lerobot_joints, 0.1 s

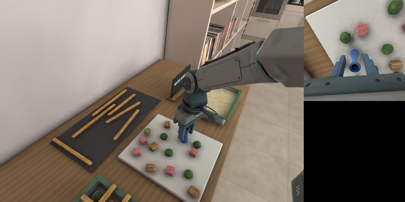R joints -30 43 -50 108 42 50 -21, 545 -60 53, 0 0 -100, 34 94 0, 42. Torso joints 544. Base. Camera 458 387 537, 37 -70 -62, -87 -49 4
{"j1.pos": -29.7, "j2.pos": 42.5, "j3.pos": -49.8, "j4.pos": 107.6, "j5.pos": 42.1, "j6.pos": 50.4, "j7.pos": -21.4, "grip.pos": 38, "t1.pos": 544.2, "forward.pos": 0.0, "left.pos": 0.0, "turn_left.pos": 0.0}

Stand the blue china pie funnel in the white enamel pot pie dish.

{"j1.pos": -29.0, "j2.pos": 44.5, "j3.pos": -48.8, "j4.pos": 108.1, "j5.pos": 44.6, "j6.pos": 48.8, "j7.pos": -23.3, "grip.pos": 36, "t1.pos": 543.9, "forward.pos": 0.0, "left.pos": 0.0, "turn_left.pos": 0.0}
